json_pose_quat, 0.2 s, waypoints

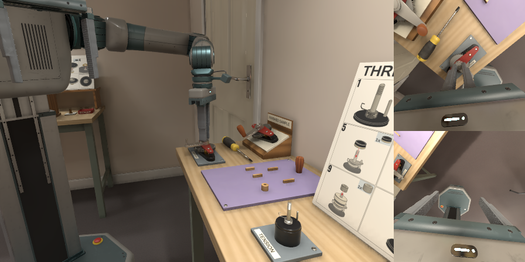R 442 -23 286, 0 0 -100, 0 -100 0, 128. L 464 395 60, 0 0 -100, 30 -95 0, 17. Base. Camera 958 -209 289, -64 73 -26, 76 65 -4
{"right": {"position": [0.442, -0.023, 0.286], "rotation": [0.001, 1.000, 0.000, -0.001], "gripper": 0.128}, "left": {"position": [0.464, 0.395, 0.060], "rotation": [0.002, -0.988, -0.152, 0.000], "gripper": 0.017}, "base": [0.000, 0.000, 0.000]}

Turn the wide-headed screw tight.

{"right": {"rotation": [0.000, 1.000, 0.000, -0.001]}, "left": {"position": [0.464, 0.396, 0.059], "rotation": [0.001, -0.899, -0.438, 0.001]}}
